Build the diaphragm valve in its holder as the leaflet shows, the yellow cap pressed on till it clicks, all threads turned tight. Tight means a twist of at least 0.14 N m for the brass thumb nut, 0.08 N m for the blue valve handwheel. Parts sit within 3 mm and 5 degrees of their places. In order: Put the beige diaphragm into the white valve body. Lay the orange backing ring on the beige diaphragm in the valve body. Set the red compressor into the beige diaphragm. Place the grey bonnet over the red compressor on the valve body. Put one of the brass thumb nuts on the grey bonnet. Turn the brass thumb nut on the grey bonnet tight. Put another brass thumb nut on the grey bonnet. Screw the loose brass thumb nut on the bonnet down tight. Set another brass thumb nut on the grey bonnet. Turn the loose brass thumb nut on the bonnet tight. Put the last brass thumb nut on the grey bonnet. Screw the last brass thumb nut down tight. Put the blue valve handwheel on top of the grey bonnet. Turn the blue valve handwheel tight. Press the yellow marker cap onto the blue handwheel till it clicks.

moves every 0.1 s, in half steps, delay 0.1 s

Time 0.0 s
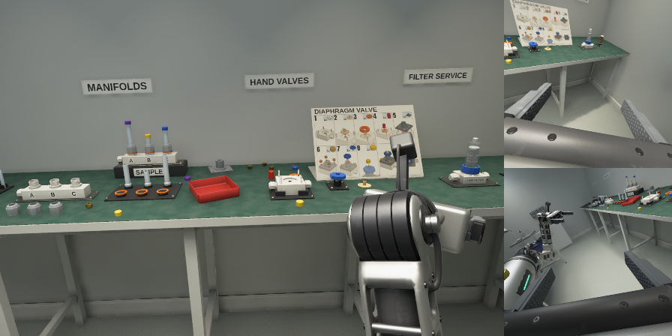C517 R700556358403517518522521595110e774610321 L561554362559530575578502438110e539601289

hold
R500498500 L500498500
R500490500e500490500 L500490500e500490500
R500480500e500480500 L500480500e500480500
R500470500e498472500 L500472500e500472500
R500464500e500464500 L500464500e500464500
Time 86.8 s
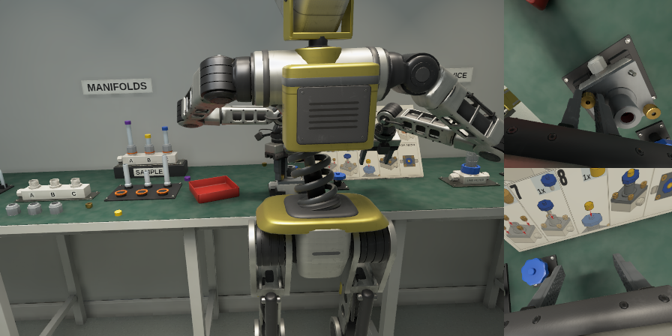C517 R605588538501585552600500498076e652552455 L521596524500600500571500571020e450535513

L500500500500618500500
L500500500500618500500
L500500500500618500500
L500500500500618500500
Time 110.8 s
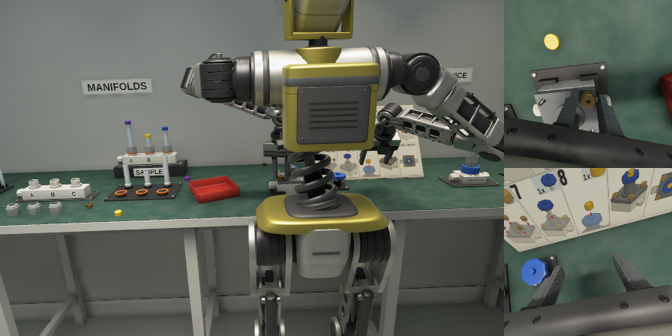C517 R605588538501585552600500498076e652552455 L521597524500600500403500522028e455513520

L498500499500406500485
L499500502500482500500
L499500502500564500500
L500500500500602500500
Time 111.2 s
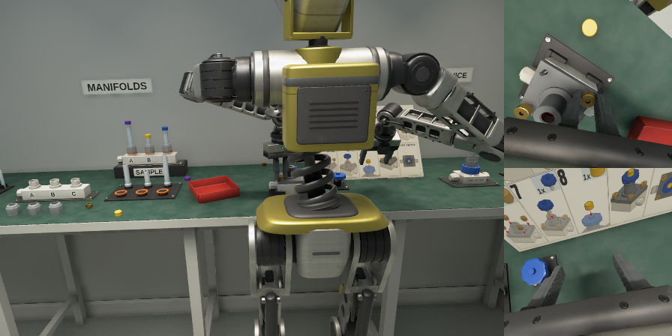C517 R605588538501585552600500498076e652552455 L521596524500600500405500469021e454516520

L501500498500610500500e509480505
L501500498500612500500
L500500500500612500500
L500500500500612500500
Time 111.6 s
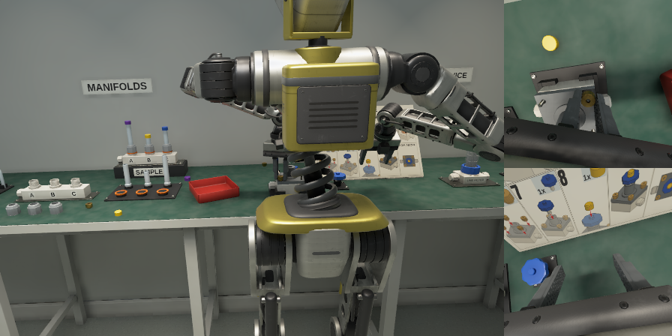C517 R605588538501585552600500498076e652552455 L521597524500600500411500545021e455513520

L500500500500604500500
L500500500500564500500
L500500500500524500500
L500500500500506500504
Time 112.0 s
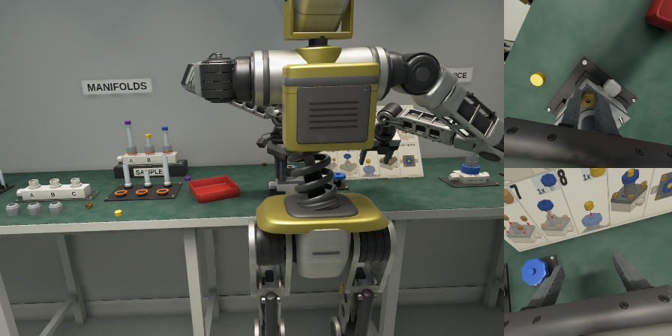C517 R605588538501585552600500498076e652552455 L521597524500600500459500591021e456511521

hold
hold
hold
hold
L500500500500500500510
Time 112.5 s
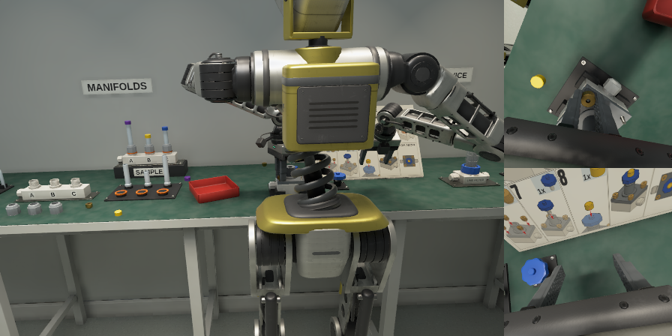C517 R605588538501585552600500498076e652552455 L521597524500600500461500592020e456511521

L500500500500500500508
hold
hold
L500494500500486500500
L500482500500460500500
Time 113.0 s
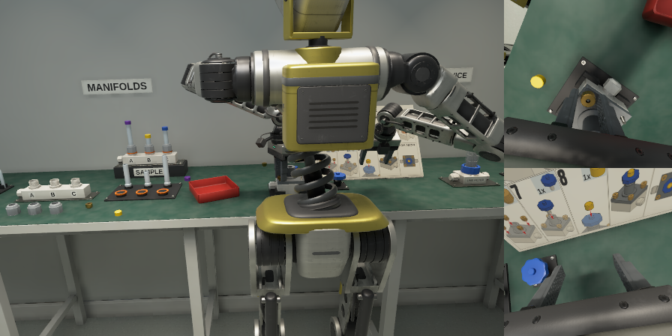C517 R605588538501585552600500498076e652552455 L521596524500600500460500592030e456511521

L499472502500432500500
L499464502500410500500e494484498
L495462509502398501500e487482496
L487466521507394498500e480482492
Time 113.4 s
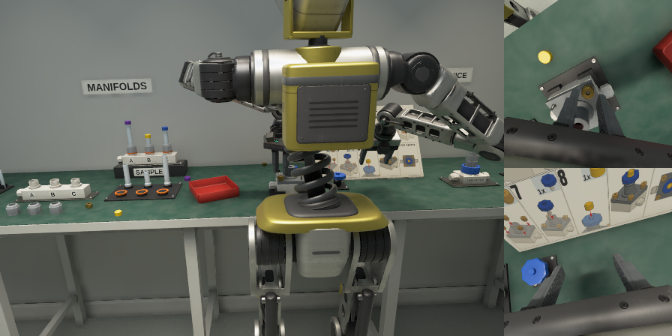C517 R605588538501585552600500498076e652552455 L521590525500600500418500557028e455509520

L479478544512394493500
L471490569518396489500
L472500588519396485503
L480512594520396481500
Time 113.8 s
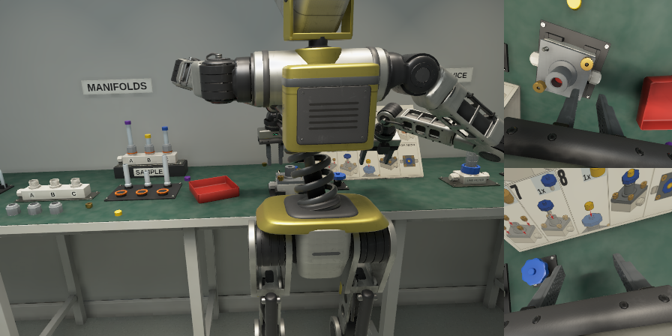C517 R605588538501585552600500498076e652552455 L516586536502599512402504482028e449507518

L488516597521396477500
L492516596521398471500
L492516596521400466500
L492518598518400461500e506536500
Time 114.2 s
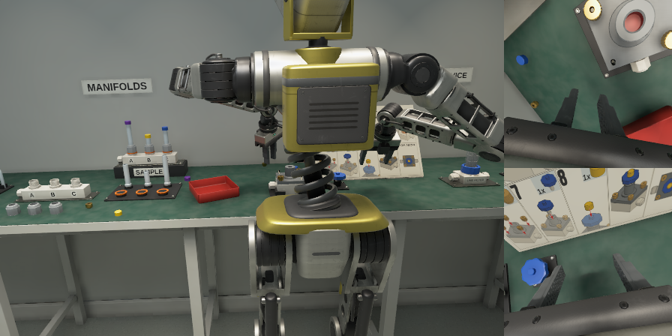C517 R605588538501585552600500498076e652552455 L514589557505595529445527421031e447513517

L493518598517402457503e507538498
L494516596518404453500e509544497
L494516596517406449500e517546499
L494516596517408444500e521550498
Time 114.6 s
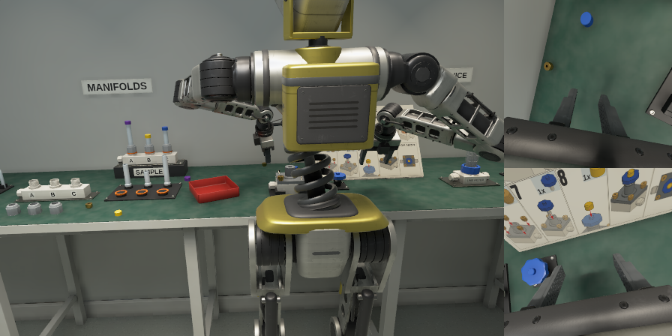C517 R605588538501585552600500498076e652552455 L512592576507590544513543410034e449521517

L494514596516412440500
L495514594517414436500
L493514586514424439500
L495512572512440447500
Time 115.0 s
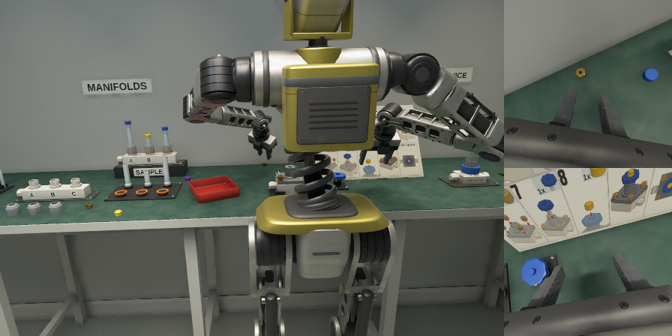C517 R605588538501585552600500498076e652552455 L510596599510578561586524454034e455532516

L499506552510456459500
L501504532506474475500
L501502517502486486500
hold
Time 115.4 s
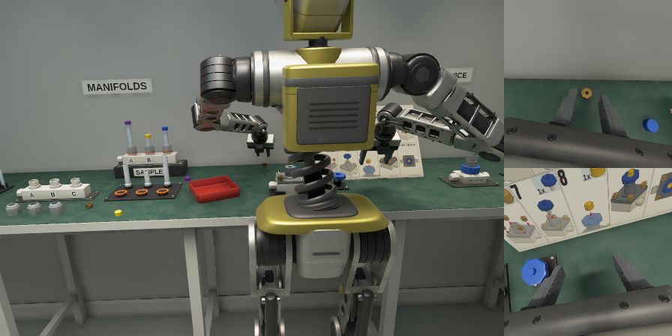C517 R605588538501585552600500498076e652552455 L509597609511573568598501482034e461539516

hold
hold
L501514511501500498500
L504528520501498496500
L506538523501496496500
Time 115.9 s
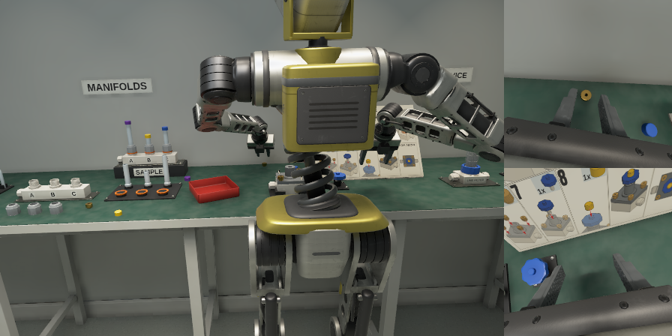C517 R605588538501585552600500498076e652552455 L509598611512572568599500483034e464540516

L505540518501496498500
L503540511
L501532504
L500518500500502500500
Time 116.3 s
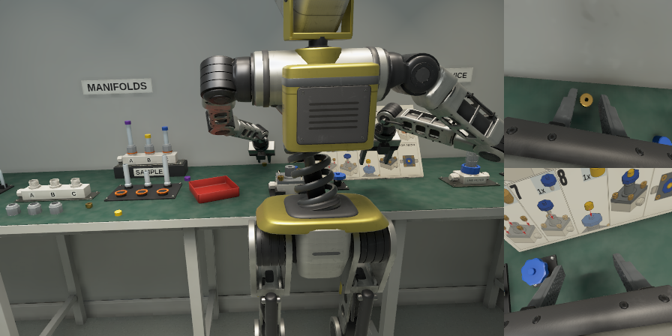C517 R605588538501585552600500498076e652552455 L511606614512572569599498486034e474542516

L500506500499504502479
L500500500501504504500
L500498500501504504500
L500500500
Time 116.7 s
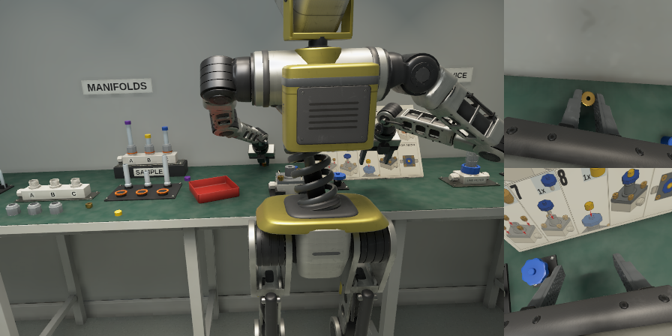C517 R605588538501585552600500498076e652552455 L511609615512572569599499484020e476543516

hold
hold
hold
L501480496
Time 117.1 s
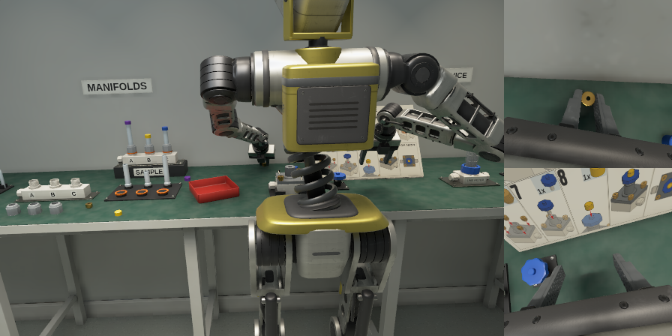C517 R605588538501585552600500498076e652552455 L511609615512572569598500483020e476543516

L502460488
L506458460500508500500
L511466430500516500500
L513472408498520501500
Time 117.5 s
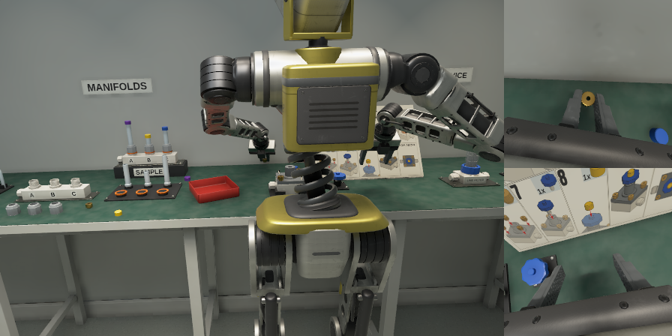C517 R605588538501585552600500498076e652552455 L511604613512572569598500482020e466542516

L518472393498524501500e413490470
L520474385498526501500e420486468
L521472383498526499500e429488464
L521474381498526499500e438492463
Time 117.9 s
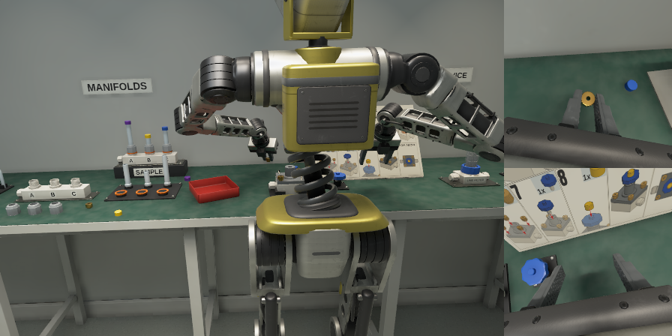C517 R605588538501585552600500498076e652552455 L515596589524572565593501464020e447540509

L519472380498526499500e446490465
L520472383500524500500e452492465
L520474385500524500500e460492467
L518478399500522500500e467492471
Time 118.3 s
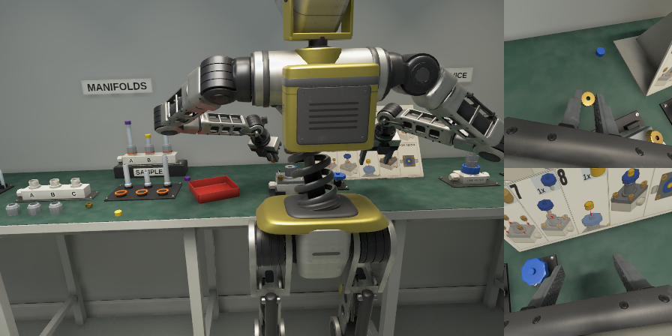C517 R605588538501585552600500498076e652552455 L519590563536572559585501448020e434538501

L513482421501518498500e475494478
L510488447501512498500
L505494468500508500500
L503496484
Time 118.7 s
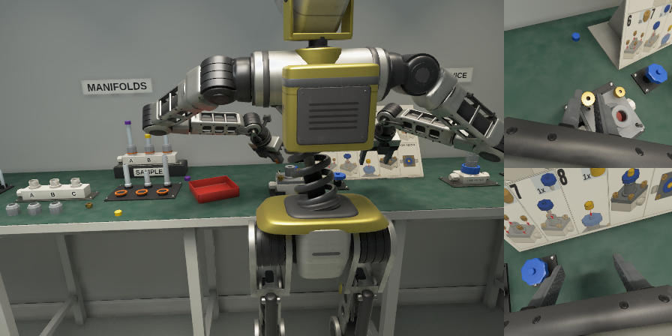C517 R605588538501585552600500498076e652552455 L521586546543572555578501438020e428537496

hold
L501500498
hold
hold
L502508501
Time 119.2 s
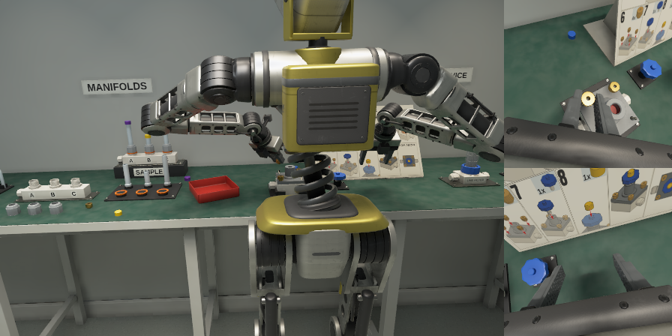C517 R605588538501585552600500498076e652552455 L522585543544572554577501436020e428537495

L502522501
L500530500
L499530502
L500528500
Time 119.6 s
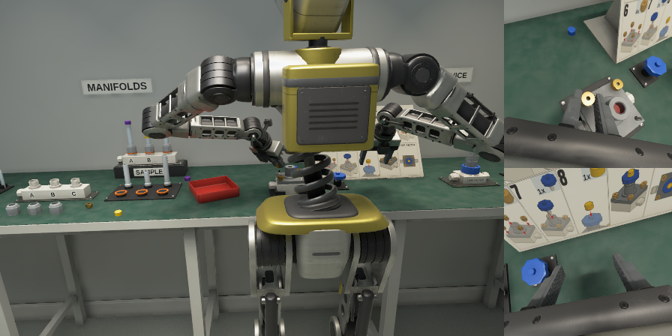C517 R605588538501585552600500498076e652552455 L522590543544572554577501436020e429539495

L500522500
L500516500500500500504
hold
L502500501
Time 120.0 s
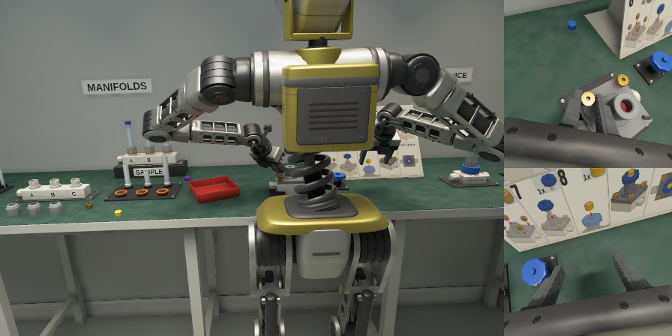C517 R605588538501585552600500498076e652552455 L522594543544572554577501436020e429541494

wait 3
L502500501500500500510
L502500501500500500508
hold
hold
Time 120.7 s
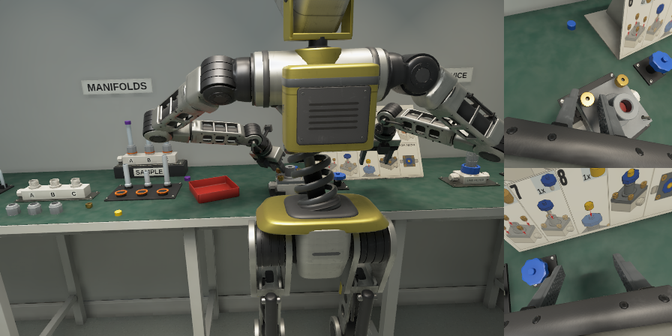C517 R605588538501585552600500498076e652552455 L522594543544572554577501436030e429542494

L500502500494500505500
L501506502473500519500
L501506504454500536500
L499506502439492544500
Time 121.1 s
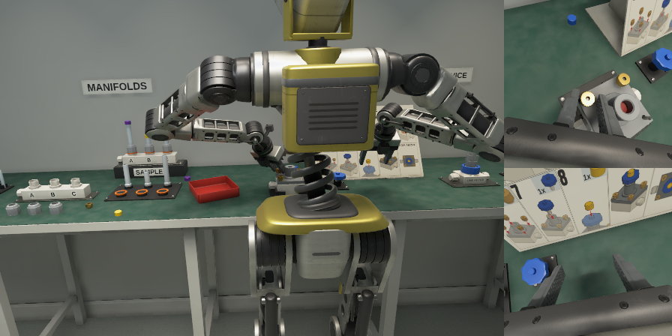C517 R605588538501585552600500498076e652552455 L522595543542575551577500436028e432540498

L495510494427470549500
L497506491429444543500
L500500492454414522500
L502498494484392504500
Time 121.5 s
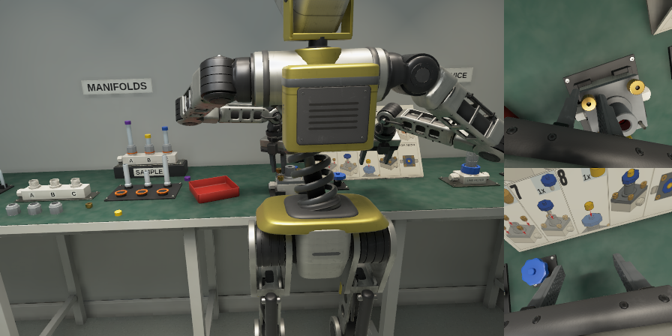C517 R605588538501585552600500498076e652552455 L521596543504600506589499455028e452534515

L497502495498382499500
L498502499502380501500
L500502500499382502500
L500500500500382500500
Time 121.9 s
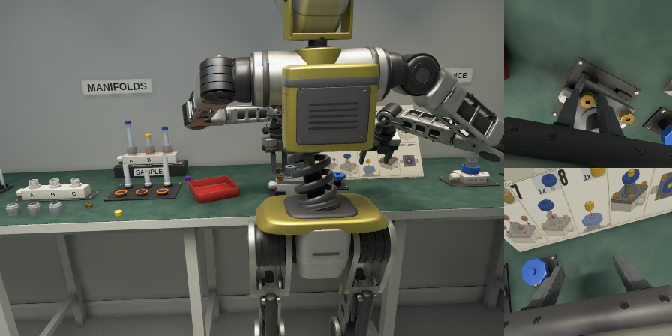C517 R605588538501585552600500498076e652552455 L521596542500600500593500538028e455538514

L500500500500382500500
L500500500500384500500
L500500500499388502500
L500500500500418500486e508524488
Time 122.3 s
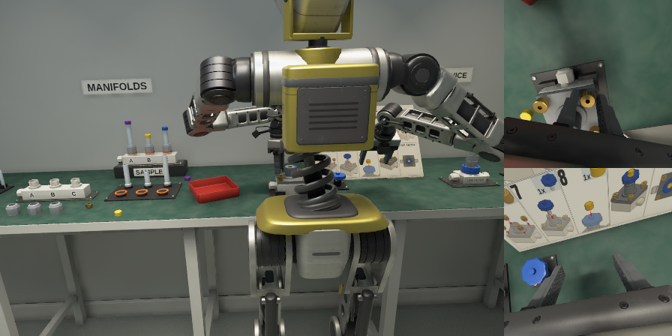C517 R605588538501585552600500498076e652552455 L521596542500600500530500595028e456543512

L500502500500504500500
L500502500500582500500
L499502502500614500500
L499502502500618500500
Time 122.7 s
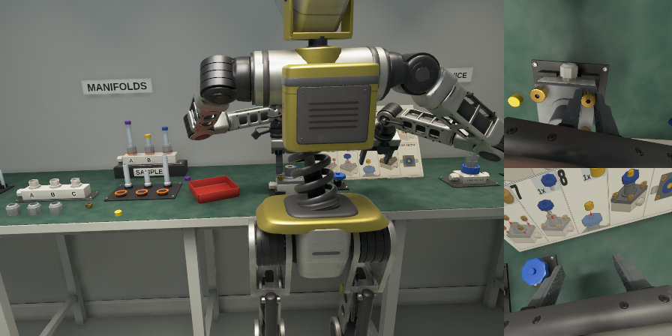C517 R605588537501585552600500498076e652552455 L521596542500600500525500597020e456544511

L499502502500618500493
L501502502500620500504
L501502502501620498500
L501502502501618498500
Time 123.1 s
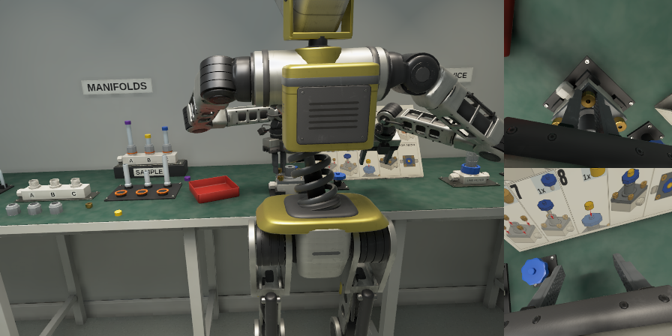C517 R605588537501585552600500498076e652552455 L521596542500600499591500541020e455539514

L501502502501618498500
L503502503501620498500
L503502503501620498500
L503502503501618498500
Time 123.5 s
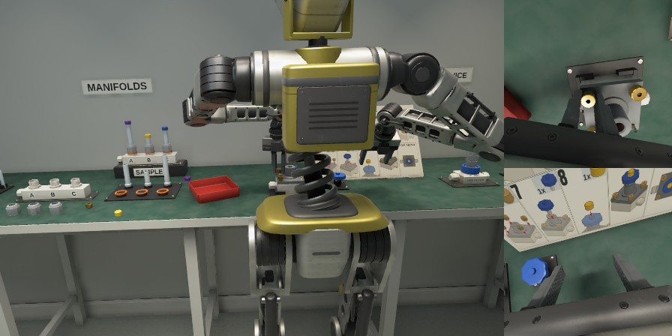C517 R605588537501585552600500498076e652552455 L521596542500600499589500455020e455534515

L503502503501618498500
L503502503501620498500
L504502501501620498500
L504502501501618498500
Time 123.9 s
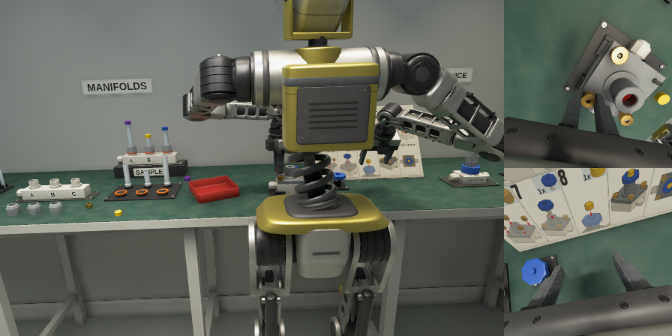C517 R605588537501585552600500498076e652552455 L521596542499600500521500402020e455531517

L504502501499618498500
L504502501499620498500
L504502499501620498500
L504502499501618498500
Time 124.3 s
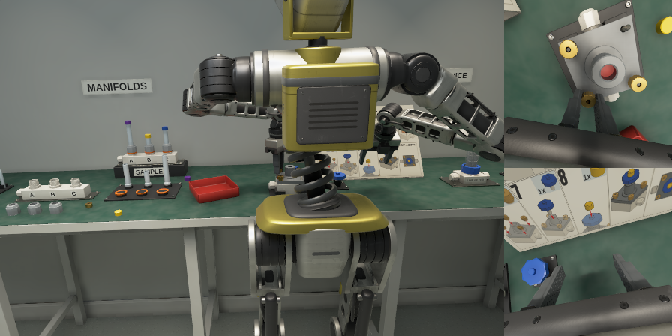C517 R605588538501585552600500498076e652552455 L521596542500600500447500415020e455527518

L504502499500618500500
L502502499500620500500
L502502499499620498500
L502502499498618499500
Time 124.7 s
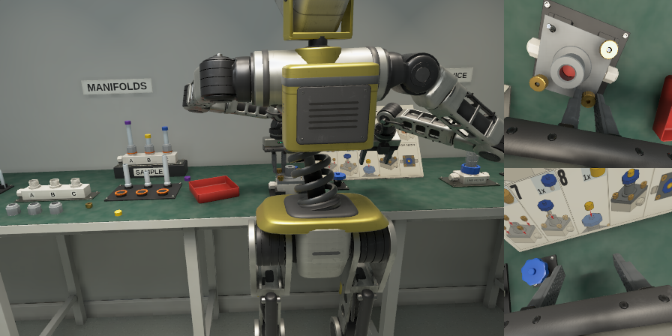C517 R605588538501585552600500498076e652552455 L521596543500600500401500488020e455524519

L502502499500618500500
L502502499501604498500
L500502500500560500500
L500502500500520500500
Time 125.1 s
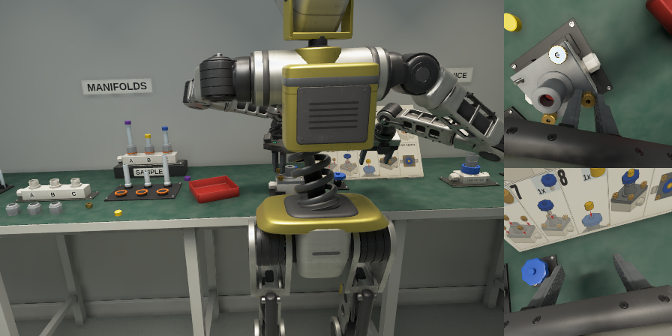C517 R605588538501585552600500498076e652552455 L521596542500600500434500575020e456522519

hold
hold
L500502500500450500510
L500502500500400500508
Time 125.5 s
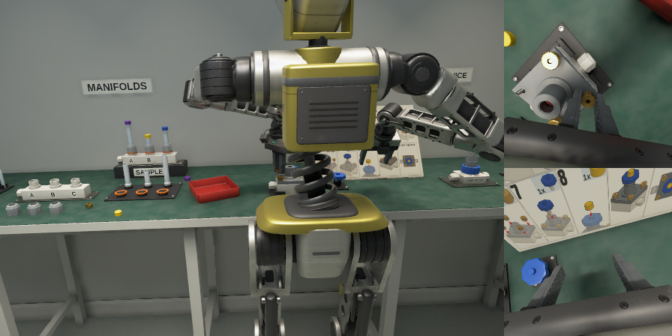C517 R605588538501585552600500498076e652552455 L521596542500600500441500581020e456522519

L500500500500380500500
L499500502500380500500
L499500502500380500500
L500500500500380500500
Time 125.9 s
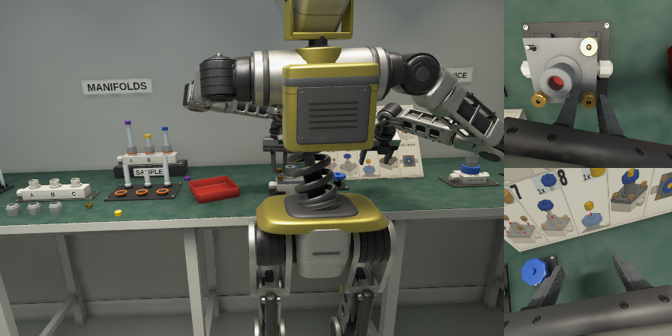C517 R605588538501585552600500498076e652552455 L522596542500600500401500512028e455524519

L500500500500380500500e499508498
L500500500500382500500
L500500500500382500500
L500500500500380500500
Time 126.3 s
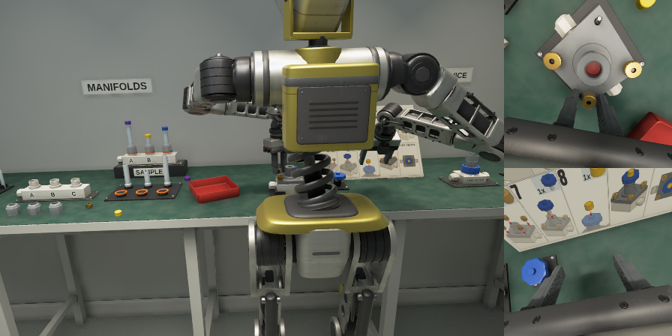C517 R605588538501585552600500498076e652552455 L521596542500600500429500430028e455527518

L500500500500380500500
L500500500500382500500
L500500500500382500500
L500500500500380500500
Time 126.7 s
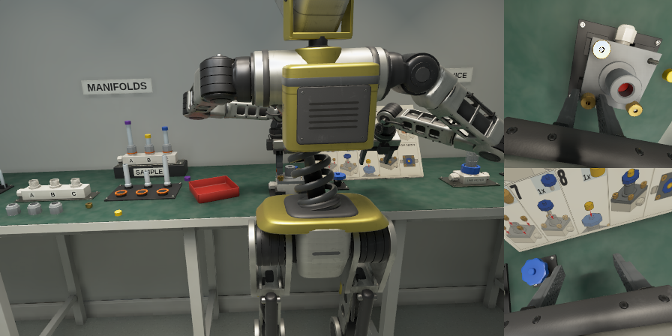C517 R605588538501585552600500498076e652552455 L521596542500600500499500400028e455530517

L500500500500380500500
L500502500500382500500
L500500500500382500500
L500500500500380500500
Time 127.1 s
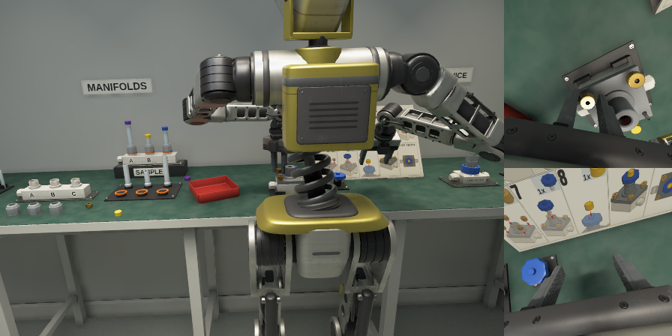C517 R605588538501585552600500498076e652552455 L521596542500600500584500446028e455534515

L500500500498380499500
L502500501498380499500
L500502500499382502500e506516495
L500500500499382502500
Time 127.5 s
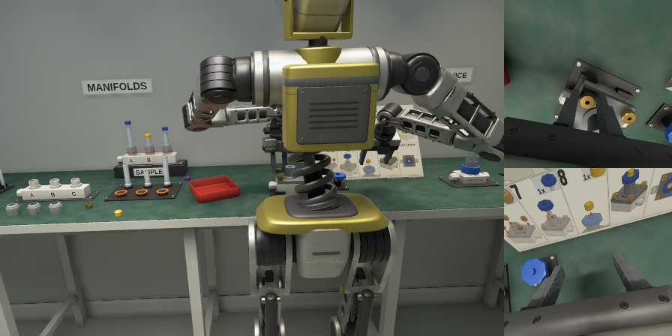C517 R605588538501585552600500498076e652552455 L521596542501600499595499532028e455539513

L500500500500380500500
L500500500500396500486
L500500500500480500500
L502500501500570500500
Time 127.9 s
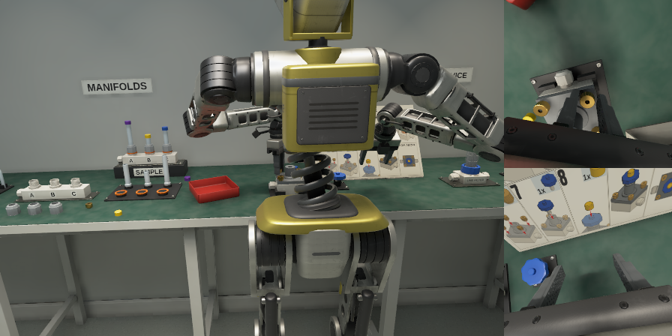C517 R605588538501585552600500498076e652552455 L521597542500600500538500592021e456543512

L502500501500612500500
L502500501501620498493
L501500502501622498504
L501500502501620498500
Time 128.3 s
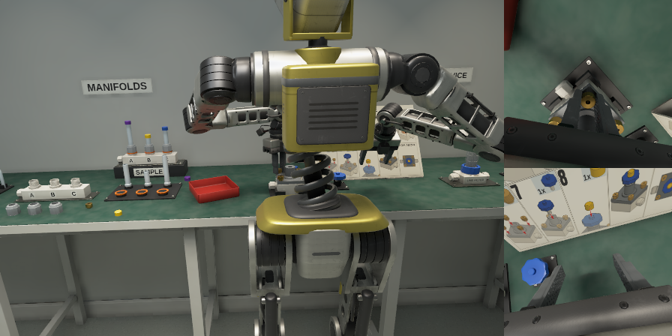C517 R605588538501585552600500498076e652552455 L521597542500600499588500548021e455539513

L501500502501620498500
L501500502501620498500
L502500501501620498500
L502500501501620498500
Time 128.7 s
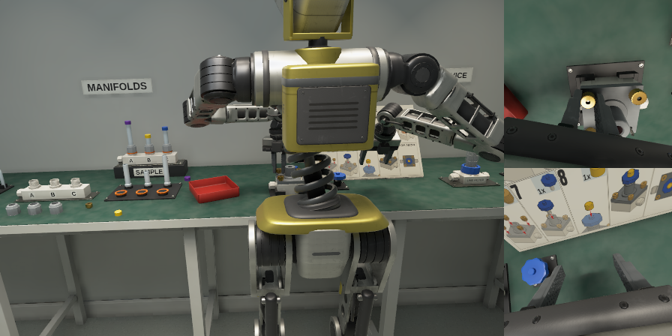C517 R605588538501585552600500498076e652552455 L521597542500600499592500461021e455535515

L504500501501618498500
L504500501501618498500
L504500501501620498500
L504500501501620498500
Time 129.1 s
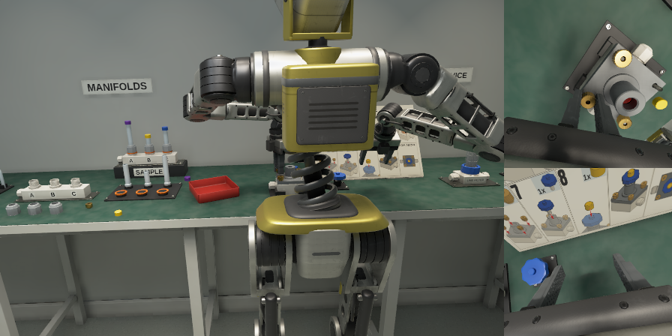C517 R605588538501585552600500498076e652552455 L521597542499600500528500404021e455531517

L502500501501620498500
L502500501499620498500
L502498501499620498500
L502498501501620498500
